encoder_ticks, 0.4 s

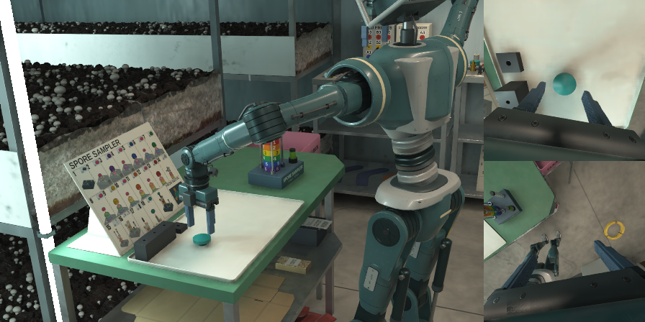R joints -10 126 35 105 -49 99 -147, 354 -325 1315, 0 0 -100, 0 -100 0, 110. L joints 87 90 -114 94 -92 62 -81, 338 540 922, 1 0 -100, -100 -7 -1, 70. Torso joints 501. Base. Camera -866 1485 1653, 69 -64 -34, -69 -72 -6
1940,3486,2444,3241,1490,3174,372,110,3040,3071,747,3113,1001,2757,1121,70,501,0,0,2048

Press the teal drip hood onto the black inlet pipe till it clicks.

1939,3487,2444,3241,1490,3174,371,110,3027,3056,740,3102,1003,2743,1131,59,501,0,0,2048
